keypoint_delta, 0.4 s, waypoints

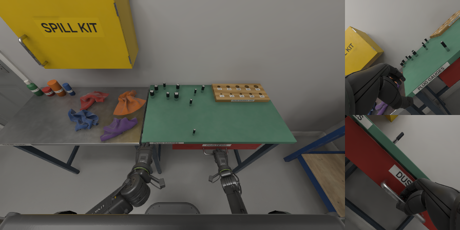R 256 777 302, 0 82 57, 0 -57 82, 2, tips 13 35 104, 18 49 104, 3 50 104, -10 52 102, -23 50 91. L -99 576 228, 0 91 42, -1 42 -91, 39, tips 13 -14 105, 18 -66 105, 3 -65 105, -11 -65 102, -23 -67 92. Base. Head 0 52. Camera 1497, 0 79 62, 100 0 0

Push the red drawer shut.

R500498506500497504500503496t503525487i499492496m500496498r500496498l500497499 L500499499499499504499502496t500500500i500500500m500500500r500500500l500500500 B500500500 E500500
